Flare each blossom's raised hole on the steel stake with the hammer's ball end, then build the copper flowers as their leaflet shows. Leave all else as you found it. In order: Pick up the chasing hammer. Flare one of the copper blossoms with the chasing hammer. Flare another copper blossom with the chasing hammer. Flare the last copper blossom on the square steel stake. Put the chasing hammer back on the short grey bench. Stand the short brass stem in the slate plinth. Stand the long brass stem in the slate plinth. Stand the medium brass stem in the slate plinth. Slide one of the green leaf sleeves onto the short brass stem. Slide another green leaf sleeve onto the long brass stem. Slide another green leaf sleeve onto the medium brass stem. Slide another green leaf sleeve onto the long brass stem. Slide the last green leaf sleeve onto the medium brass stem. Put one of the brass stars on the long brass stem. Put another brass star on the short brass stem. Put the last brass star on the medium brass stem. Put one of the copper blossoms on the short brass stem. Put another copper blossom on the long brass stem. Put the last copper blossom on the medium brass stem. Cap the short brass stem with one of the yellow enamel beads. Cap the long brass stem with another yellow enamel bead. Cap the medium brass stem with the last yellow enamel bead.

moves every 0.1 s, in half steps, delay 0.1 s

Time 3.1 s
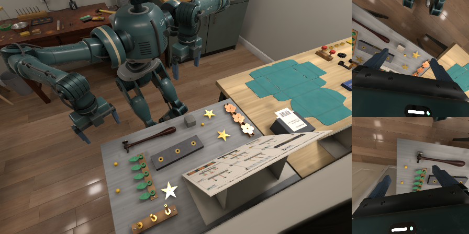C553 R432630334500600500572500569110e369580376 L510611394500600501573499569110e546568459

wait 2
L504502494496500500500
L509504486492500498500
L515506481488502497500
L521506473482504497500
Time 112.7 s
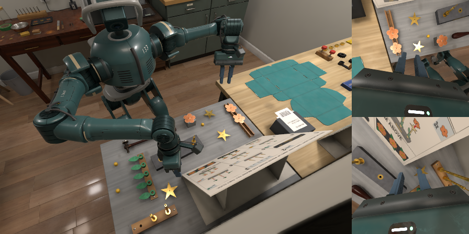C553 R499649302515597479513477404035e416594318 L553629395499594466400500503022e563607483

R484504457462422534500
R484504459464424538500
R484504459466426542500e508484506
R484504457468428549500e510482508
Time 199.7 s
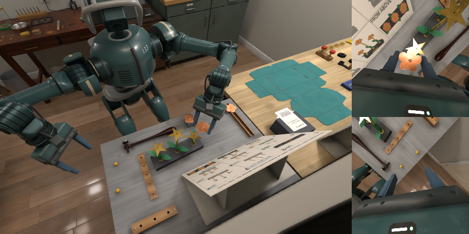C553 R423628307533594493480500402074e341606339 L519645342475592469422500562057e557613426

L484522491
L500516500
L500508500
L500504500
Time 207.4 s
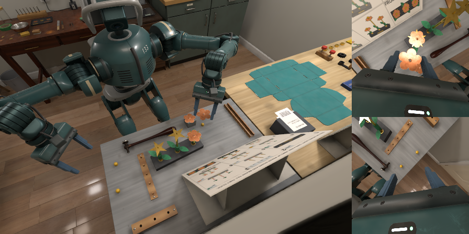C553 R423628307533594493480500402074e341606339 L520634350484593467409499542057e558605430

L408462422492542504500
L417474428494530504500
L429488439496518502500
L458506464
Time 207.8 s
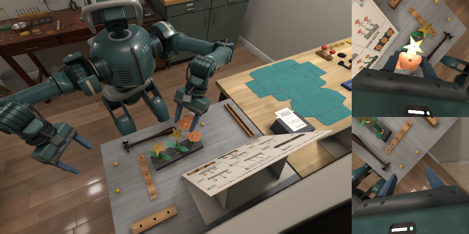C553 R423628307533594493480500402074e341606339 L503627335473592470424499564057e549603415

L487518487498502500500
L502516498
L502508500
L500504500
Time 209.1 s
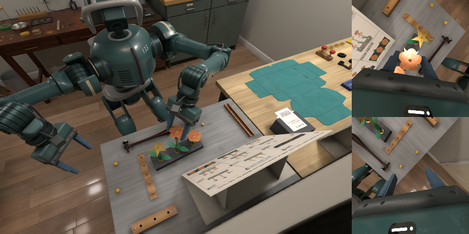C553 R423628307533594493480500402074e341606339 L497632331472591470426500567057e546605411

L500508500
L498508500
L500508500
L500510500
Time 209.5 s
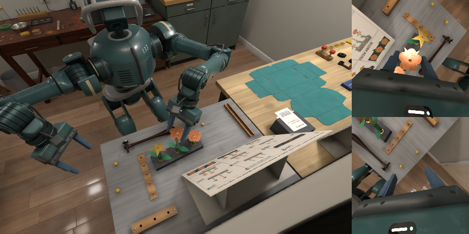C553 R423628307533594493480500402074e341606339 L497633331472591469426500567057e546606411

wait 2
L500504500
L500500500
L498496500
L498494500498500500500
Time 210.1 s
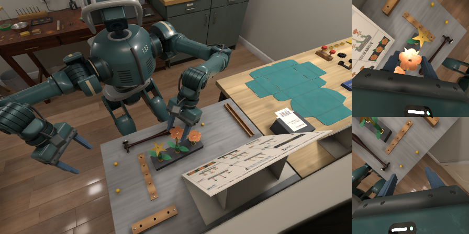C553 R423628307533594493480500402074e341606339 L497633331472591470426500567057e546606411

L498496500
L500502500
L500506500
L500508500
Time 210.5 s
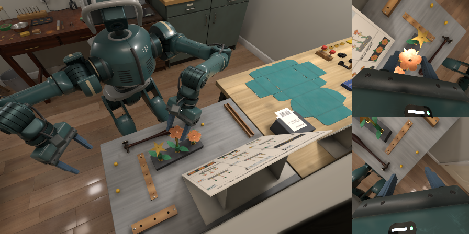C553 R423628307533594493480500402074e341606339 L497632331472591469426501567057e546605412

L500506500
L500506500
hold
hold
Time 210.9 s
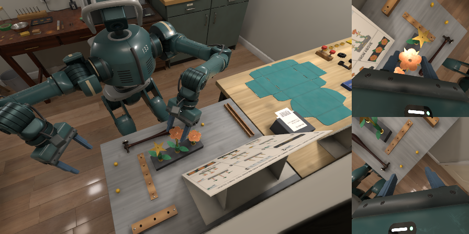C553 R423628307533594493480500402074e341606339 L497634331472591469426500567057e547606412

hold
L500504500
L500506500500500500516
L500506500
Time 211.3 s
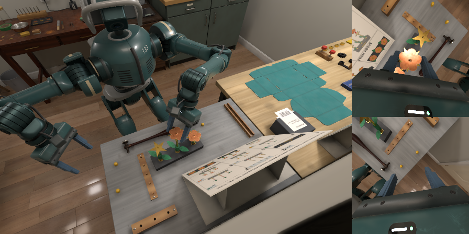C553 R423628307533594493480500402074e341606339 L497635331472591469426500567061e547607412

hold
hold
L502498500
L502494502
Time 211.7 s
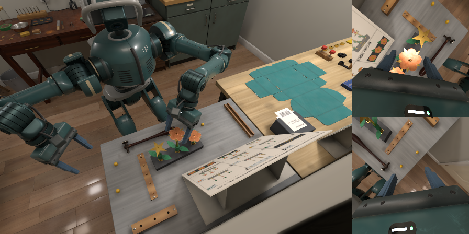C553 R423628307533594493480500402074e341606339 L497635331472591469426500567073e547607412

L504486506
L510472510
L515462521500502500505
L531480556502514498500
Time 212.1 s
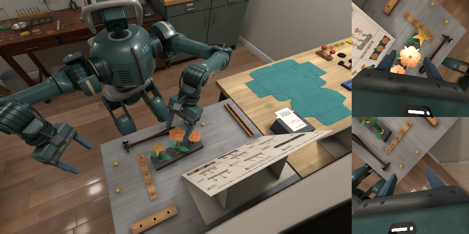C553 R423628307533594493480500402074e341606339 L499629334472591469426500568073e548604414

L546508590502530496500
L551536603502540498500
L547556600502544498500
L543566598502546500500
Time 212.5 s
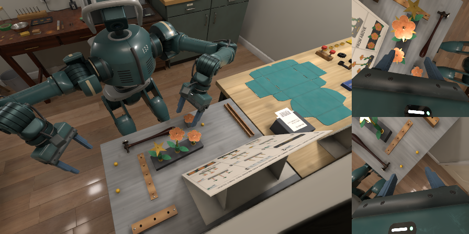C553 R423628307534594493480500402074e341606339 L510636355467592478447501585078e559611430

L540572594502546500500
L534572580502538500500
L525566561502530502500
L512550539502518502500
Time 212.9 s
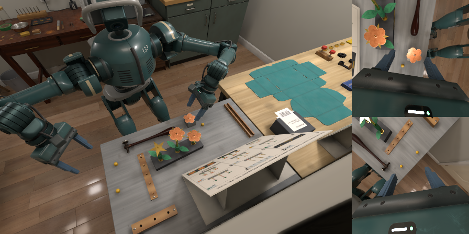C553 R423628307534594493480500402074e341606339 L517650372461591489473501596078e563621446

L503534518
L500518506
hold
L500502500
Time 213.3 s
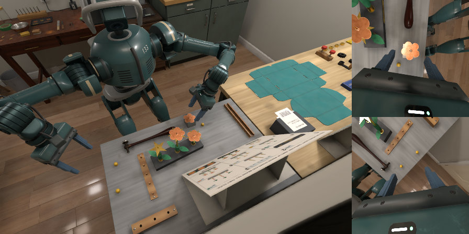C553 R423628307533594493480500402074e341606339 L517655374460591490476500597078e564623449

hold
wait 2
L498508500500500500495
L494518500
L490534498e500506502
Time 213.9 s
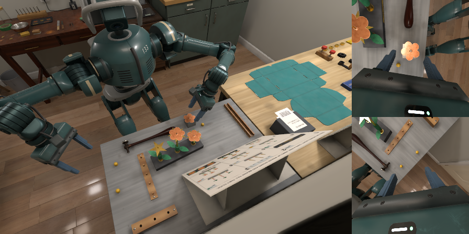C553 R423628307533594493480500402074e341606339 L517657374460591490476500597073e564624449

L488542497e500510504
L492532498498498498500
L496520500
L498512500500500500500
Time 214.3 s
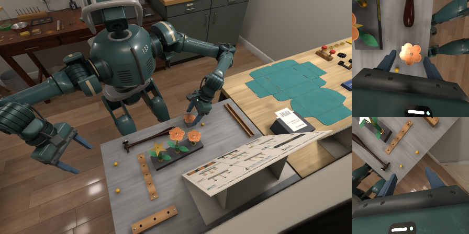C553 R423628307533594493480500402074e341606339 L515664374461592489475501597073e563626449

L498508500500500500475
L500504500500500500500
L500500500
hold
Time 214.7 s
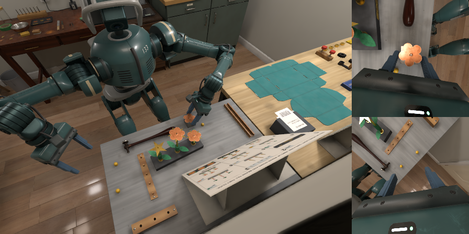C553 R423628307533594493480500402074e341606339 L515665374461591490475500597057e563626449

hold
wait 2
L500494500
L500482500
L498458498
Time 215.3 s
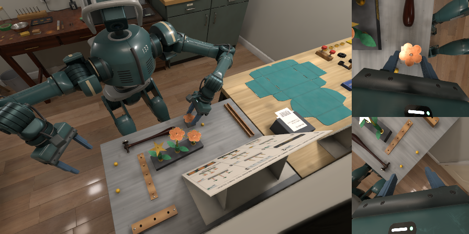C553 R423628307533594493480500402074e341606339 L515664374461591490475500597056e563625449

L494432492
L483408477
L472396461
L461400442
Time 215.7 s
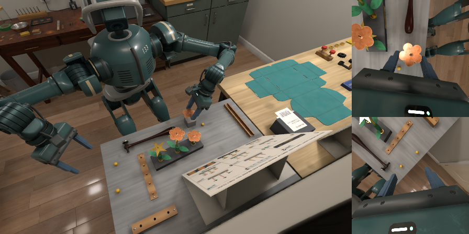C553 R423628307533594493480500402074e341606339 L512648370461592490475501597056e562617440

L451412428500498502500
L444426417
L440438411
L436454405
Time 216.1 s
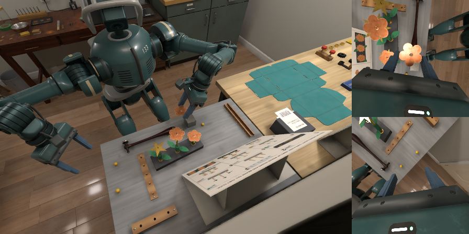C553 R423628307533594493480500402074e341606339 L501629354461591490475500597056e552607419

L435472401498498500500
L435498399
L438526403498498500500
L457558428
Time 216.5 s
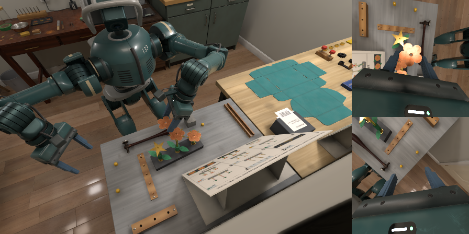C553 R423628307533594493480500402074e341606339 L487625332461591490474500597056e534602401

L476574457498498500500
L493560482
L500536494
L500518500
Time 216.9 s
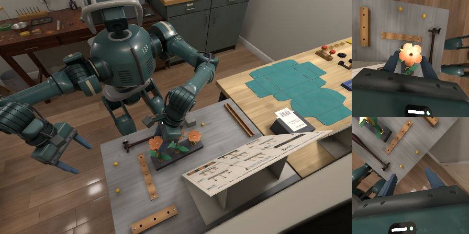C553 R423628307533594493480500402074e341606339 L482638324461591489473500596056e531607398

L500510500
hold
L502504500
hold
